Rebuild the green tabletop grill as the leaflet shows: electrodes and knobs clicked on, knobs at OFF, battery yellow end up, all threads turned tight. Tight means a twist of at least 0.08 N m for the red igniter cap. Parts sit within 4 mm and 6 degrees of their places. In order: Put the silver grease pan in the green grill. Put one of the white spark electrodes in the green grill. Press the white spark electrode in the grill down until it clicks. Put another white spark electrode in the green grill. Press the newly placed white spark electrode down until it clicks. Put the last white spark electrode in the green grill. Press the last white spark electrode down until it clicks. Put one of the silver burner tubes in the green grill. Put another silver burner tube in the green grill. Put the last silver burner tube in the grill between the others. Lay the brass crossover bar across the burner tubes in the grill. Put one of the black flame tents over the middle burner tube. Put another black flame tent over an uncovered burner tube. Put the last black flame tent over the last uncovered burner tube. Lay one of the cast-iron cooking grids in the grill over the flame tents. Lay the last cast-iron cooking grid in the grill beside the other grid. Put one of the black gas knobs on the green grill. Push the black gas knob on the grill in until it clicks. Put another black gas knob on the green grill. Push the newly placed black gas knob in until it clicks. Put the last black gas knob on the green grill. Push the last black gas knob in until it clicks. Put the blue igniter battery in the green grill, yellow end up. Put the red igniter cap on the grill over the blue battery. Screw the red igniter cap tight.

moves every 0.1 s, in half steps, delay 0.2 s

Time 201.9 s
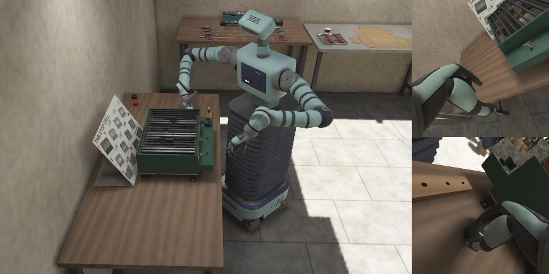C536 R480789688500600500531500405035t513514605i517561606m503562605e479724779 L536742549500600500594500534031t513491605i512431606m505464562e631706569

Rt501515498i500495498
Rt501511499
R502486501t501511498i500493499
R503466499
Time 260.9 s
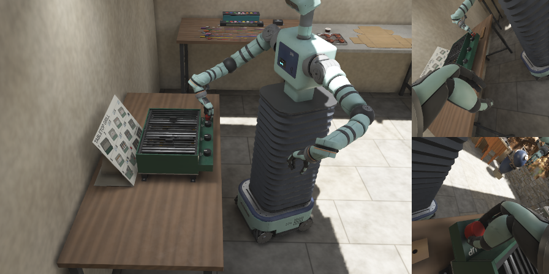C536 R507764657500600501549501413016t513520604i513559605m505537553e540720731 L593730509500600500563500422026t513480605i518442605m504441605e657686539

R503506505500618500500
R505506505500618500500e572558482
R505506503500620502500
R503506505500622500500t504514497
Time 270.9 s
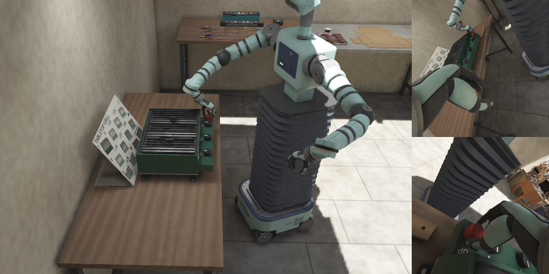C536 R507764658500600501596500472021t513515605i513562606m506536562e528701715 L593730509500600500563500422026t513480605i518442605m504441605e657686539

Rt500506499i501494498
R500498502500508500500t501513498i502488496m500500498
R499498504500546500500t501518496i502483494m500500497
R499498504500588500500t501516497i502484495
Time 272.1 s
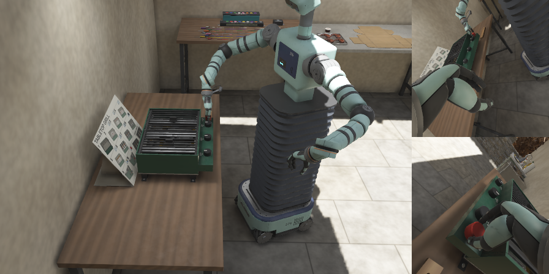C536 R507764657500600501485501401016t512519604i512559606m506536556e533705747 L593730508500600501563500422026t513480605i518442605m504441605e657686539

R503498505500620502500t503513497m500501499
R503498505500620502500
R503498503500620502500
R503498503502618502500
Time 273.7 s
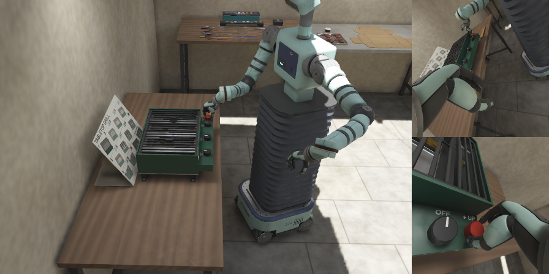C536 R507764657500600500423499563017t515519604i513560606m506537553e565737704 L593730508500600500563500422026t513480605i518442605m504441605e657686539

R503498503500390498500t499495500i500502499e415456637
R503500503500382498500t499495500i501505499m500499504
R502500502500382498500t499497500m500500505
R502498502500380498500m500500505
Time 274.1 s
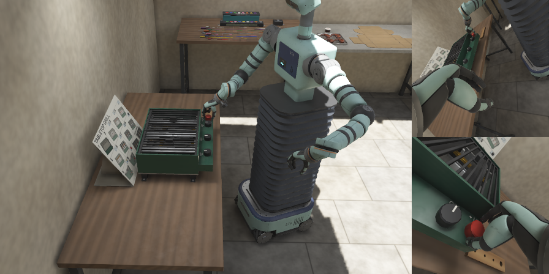C536 R507764657499600500401499513022t514516604i512564606m506537553e553733725 L593730509500600500563500422026t513480605i518442605m504441605e657686539

R503496503498380498500i500500501m500500505
R503496503499382496500t499500500i500499500m500500504
R499496504498386498500
R495494503497390497500
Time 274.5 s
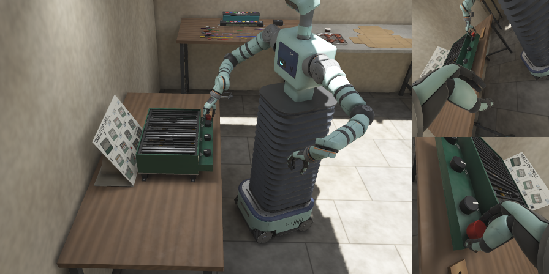C536 R508765657500600501428501431027t513513604i513568605m506537559e540716746 L593730508500600500563500422026t513480605i518442605m504441605e657686539

R495494503498390498500m500500501
R496492501498386500500
R500494498497382497500
R502494498498380498500
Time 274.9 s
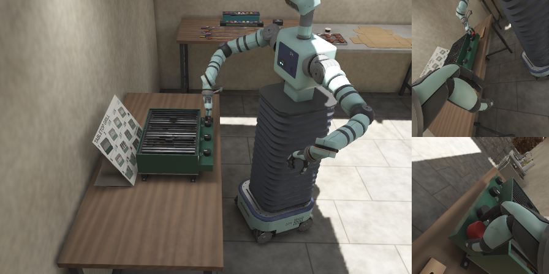C536 R507765658500600502504502400026t513513604i513566605m506537562e532702745 L593730509500600500563500422026t513480605i518442605m504441605e657686539

R502494498498380498500
R504496501500384498500
R504496501500420500500
hold
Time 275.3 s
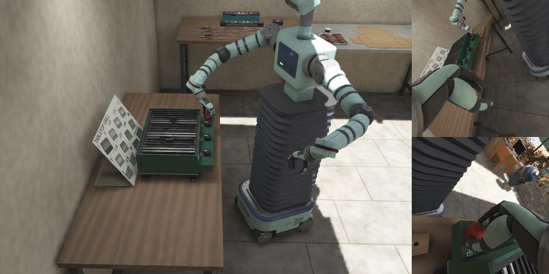C536 R507764657500600500580500440026t513513604i513566605m506537562e528702726 L593730509500600500563500422026t513480605i518442605m504441605e657686539

hold
R501496504500498500500
hold
hold
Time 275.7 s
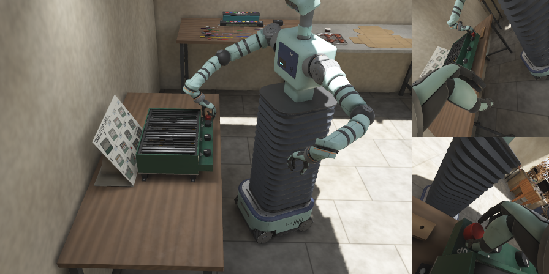C536 R507764657500600500596500471026t513513604i513566605m506537562e528701716 L593730508500600500563500422026t513480605i518442605m504441605e657686539

hold
hold
Rt500504500i500496500
Rt500505500i500495500
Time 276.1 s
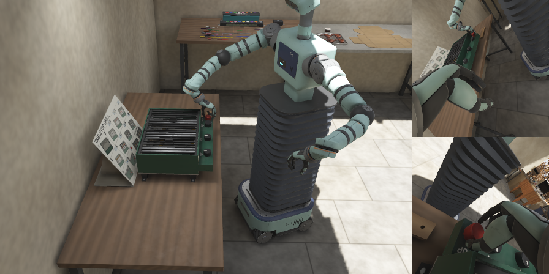C536 R507764657500600500596500472026t513513604i513566605m506537562e528701715 L593730508500600500563500422026t513480605i518442605m504441605e657686539

hold
Rt500499500i500496500
R500498502i500496500
R500498502502500500500i499496500
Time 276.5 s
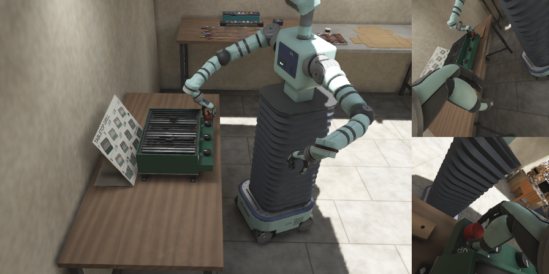C536 R507764657500600500596500472022t513515604i513562605m506537562e528701715 L593730509500600500563500422026t513480605i518442605m504441605e657686539

Ri499496500
R502496502500508502500t500502500i500499500
R501498504500546502500t500508499i501494499m500500499
R501498504500588500500t501514498i502489497m500500497
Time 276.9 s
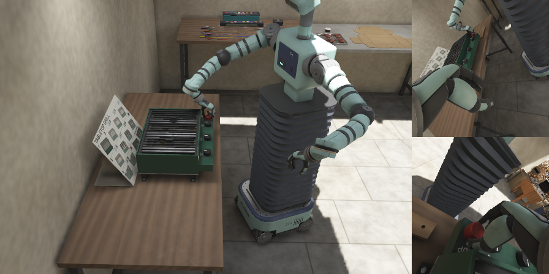C536 R507764657500600501596500472021t513514604i512559605m506537562e528700714 L593730508500600500563500422026t513480605i518442605m504441605e657686539

R499498504498610500500t502516497i502485496
R499498504498618502500m500500497e515504606
R501496504500620502500t502515496i502483495m500500497
R501498506498618502500t502515497i502483495
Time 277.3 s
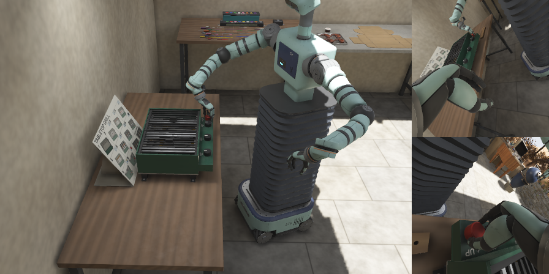C536 R507764657500600502575501433017t512517604i513558605m506537560e529703731 L593730508500600501563500422026t513480605i518442605m504441605e657686539

R503498505498610500500t502514497i502483495m500500497e521510552
R505498505498604500500e534544530
R503498505498608502500
R503498505497616503500m500500498
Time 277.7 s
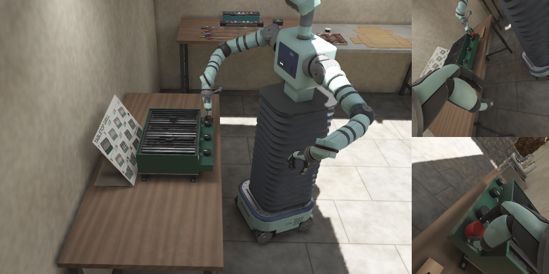C536 R507764657500600502496502400016t512519604i512559605m506537557e532702747 L593730508500600501563500422026t513480605i518442605m504441605e657686539

R503498505499620504500
R502496502500622502500
R502496502500622502500t501512497m500501498
R502496502502620502500
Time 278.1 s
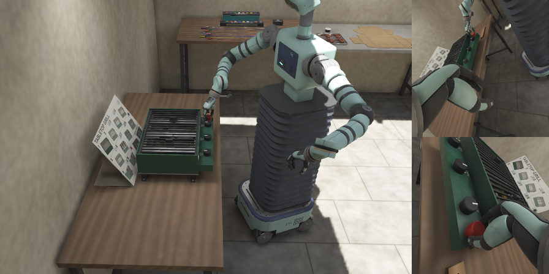C536 R507765657501600501424501435015t513520604i512560605m506537555e541717744 L593730509500600500563500422026t513480605i518442605m504441605e657686539

R503496503502620502500
R503496503502618502500
R505496503503584503500
R507498504504536501500
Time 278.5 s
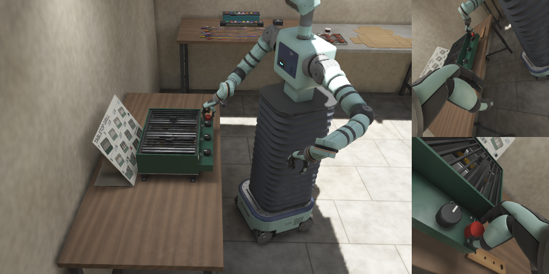C536 R506764657501600499405501531017t513519604i512558605m506538553e555734720 L593730509500600500563500422026t513480605i518442605m504441605e657686539

hold
hold
R505496503t499513497i503485496
R506496501500498500500t499506499i501493499
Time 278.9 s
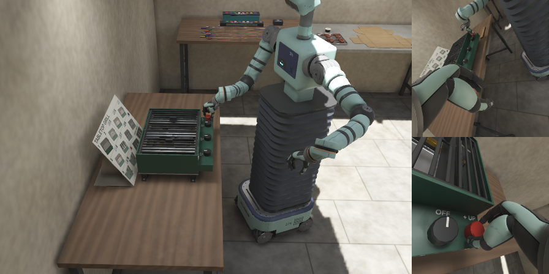C536 R507765657500600500423500564017t514519604i512558605m506538552e563736706 L593730508500600500563500422026t513480605i518442605m504441605e657686539

Rt499500500i499500500
R506496501500492500500t499499500i499501500
R504496501500454500500t500498500i500501500e463492563
R502496502498412500500t499497500i500501500
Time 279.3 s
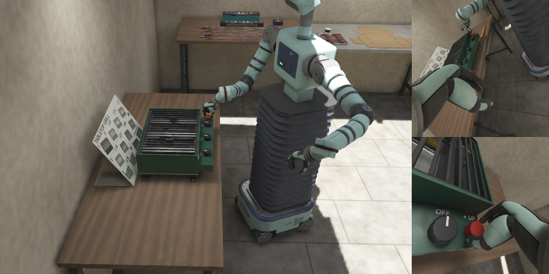C536 R507764657500600500423500563017t515519604i513559606m506538552e563737706 L593730508500600500563500422026t513480605i518442605m504441605e657686539

R501498504498390500500t500495500i501502499
R503498505500382498500t499495500i501504499m500499504e417426631
R503498503500380498500m500498506
R502498500498382498500m500499507
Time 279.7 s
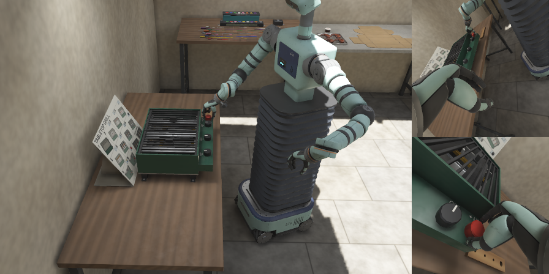C536 R507764657499600500401499513022t514516604i512564606m506538552e551731726 L593730509500600500563500422026t513480605i518442605m504441605e657686539

R502496500498382498500m499500505
R502494502498380498500m499500504
R499494504498386498500i500499500
R495494503498394498500m500500502
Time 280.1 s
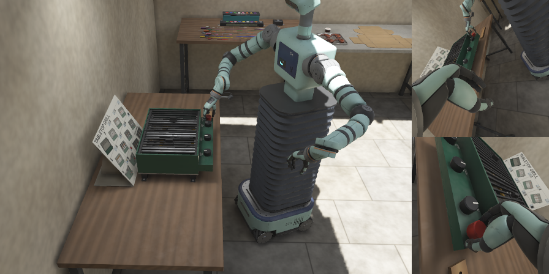C536 R508765657499600501428500431026t513513604i513567605m506536559e539714746 L593730509500600500563500422026t513480605i518442605m504441605e657686539

R493494503498398498500
R496494501498396500500
R500494498498390500500
R502494498498384498500
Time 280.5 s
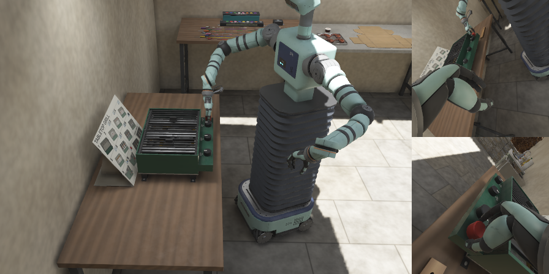C536 R507765658500600502501502400026t513513604i513566605m505536562e530699745 L593730509500600500563500422026t513480605i518442605m504441605e657686539

R502494500498382498500
R502496500500382500500
R502496500500408500500
R502496500502456500500
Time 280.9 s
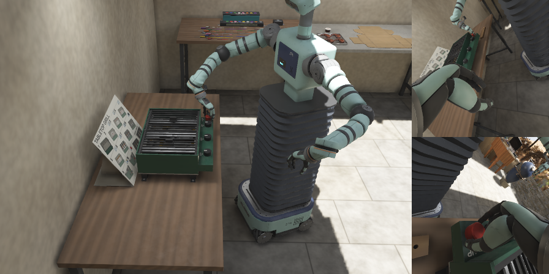C536 R507764658500600500577500436026t513513604i513566605m505536562e527701728 L593730509500600500563500422026t513480605i518442605m504441605e657686539

hold
hold
R501496504500500500500
hold
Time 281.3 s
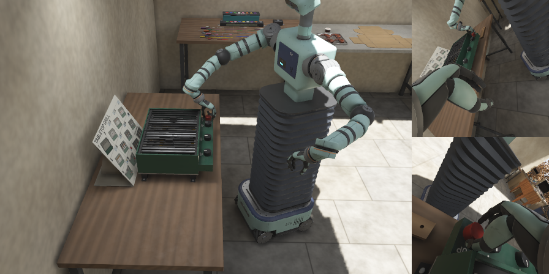C536 R507764657500600500596500472026t513513604i513566605m505536562e527700715 L593730508500600500563500422026t513480605i518442605m504441605e657686539

Rt499505500i500495500
R502498502
R502498502500498500500
R501498504t500499500i500496500
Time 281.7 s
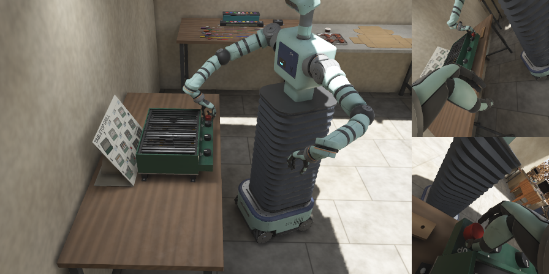C536 R507764657500600500596500472025t513513604i513565605m505536562e527700715 L593730509500600500563500422026t513480605i518442605m504441605e657686539

R502498502500500500500
R502498502i500497501
Ri500497500
R500496502i500496500
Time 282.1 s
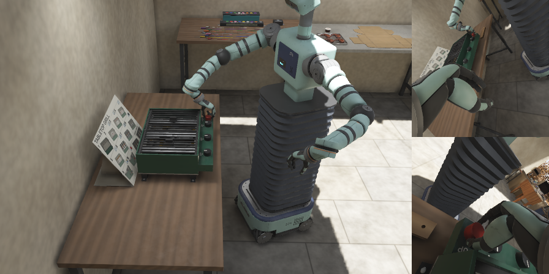C536 R507764657500600500596500473021t513514604i513560605m505536562e527700715 L593730509500600500563500422026t513480605i518442605m504441605e657686539

R500498502500526500500t500506499i500495499
R499498504500570500500t501513498i501489497m500500497e497502569
R501498506500600502500t501517496i502485495
R501498506500614502500t502515497
R501498506500618500500t502516497i502484495m500500497
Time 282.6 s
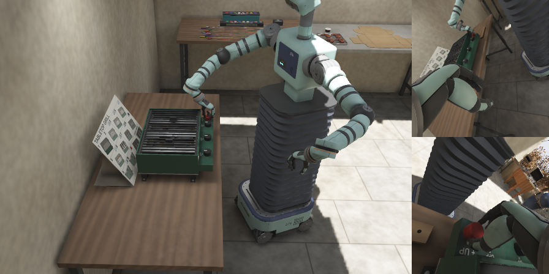C536 R507764657500600500591500458019t512516604i513558605m505536562e527700721 L593730508500600501563500422026t513480605i518442605m504441605e657686539

R501498506500616500500t503515497
R501498506498612502500t503514497i502483496m500500497
R505498503496604501500t503513497m500500497e521514544
R505498503496600499500e541566528
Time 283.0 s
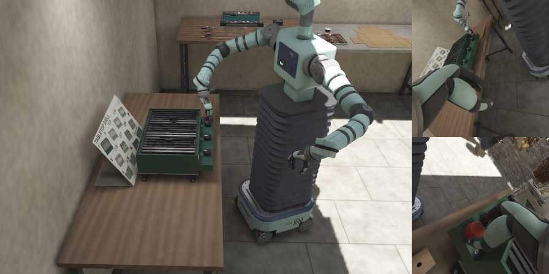C536 R507765657500600502519502402016t512519604i512559605m505537558e529699742 L593730509500600500563500422026t513480605i518442605m504441605e657686539

R503498505498608500500
R503498505500616502500m500500498
R503498503500620502500
R503498503500620502500
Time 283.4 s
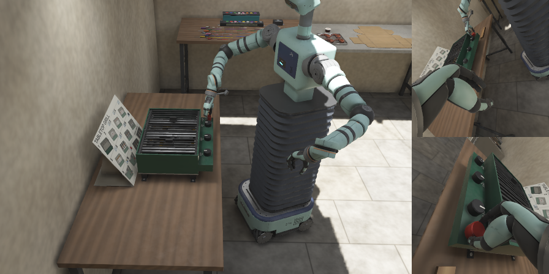C536 R507765657501600501444501417016t512520604i512559605m505537555e536708748 L593730509500600500563500422026t513480605i518442605m504441605e657686539

R503498503502620502500t501512497i503482495m500501499
R502498502502620502500
R502496500502620502500
R504496501502612502500
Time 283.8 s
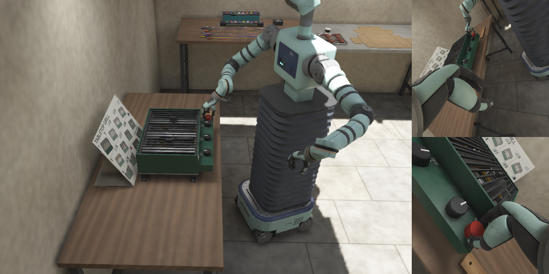C536 R507764657501600499400501492016t513519604i512559605m505537553e545725733 L593730509500600500563500422026t513480605i518442605m504441605e657686539

R506498501502570500500
R506498501502524500500
hold
hold
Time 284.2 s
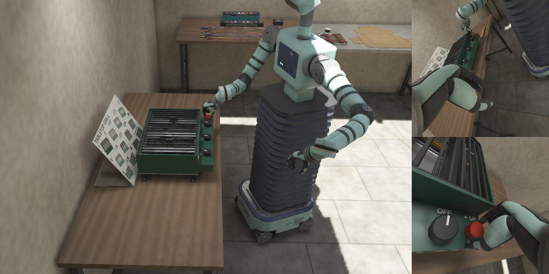C536 R506765657501600499421501562017t512519604i512558605m505538553e561736708 L593730508500600500563500422026t513480605i518442605m504441605e657686539

R506496501t501511498i502487497
Rt500504499i501496499
R506498501t499499500i500501500
R506498501500496500500t499498500
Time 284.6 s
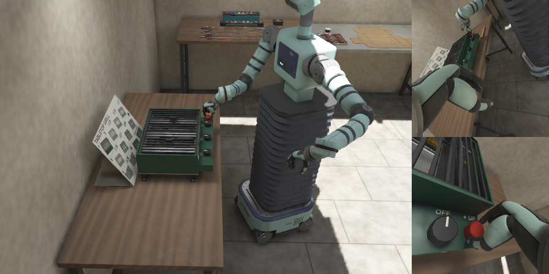C536 R507765658500600500422500563017t513518604i513558605m505538553e561736707 L593730509500600500563500422026t513480605i518442605m504441605e657686539

R504496501500468500500t499497500i499500500
R503496503500434500500t500497500i500501500
R501498504500410500500t500494500i500504499m500500501e425458614
R502498502500394498500t500496500i501504499m500499505
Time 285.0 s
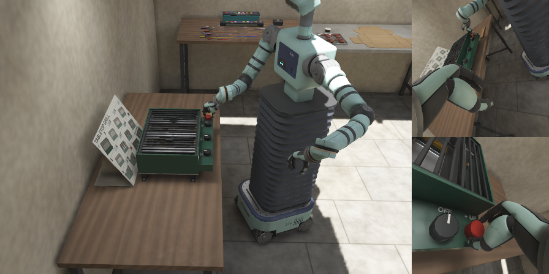C536 R507764657500600500416500554020t512517604i512562606m505538553e559736711 L593730508500600501563500422026t513480605i518442605m504441605e657686539

R502498502500388498500m500500505
R502498502498388498500m500500505
R502496502499386496500i500500501m500500505
R502496502499386496500e456414558
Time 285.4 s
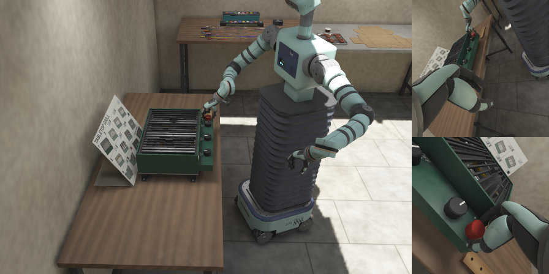C536 R507765657499600501402499482026t512513604i513566605m505537557e544724735 L593730509500600500563500422026t513480605i518442605m504441605e657686539

R500496502497390497500i500499500m500500503
R497494503497396497500
R495494503498398498500m500500501
R496494501498400498500
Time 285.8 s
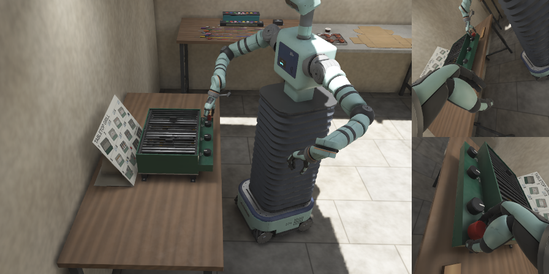C536 R508765657500600502449502414027t512512604i513567606m505537561e535706748 L593730509500600500563500422026t513480605i518442605m504441605e657686539

R496492499498396498500
R500494498498390498500
R502494498497386497500
R502494500498386500500
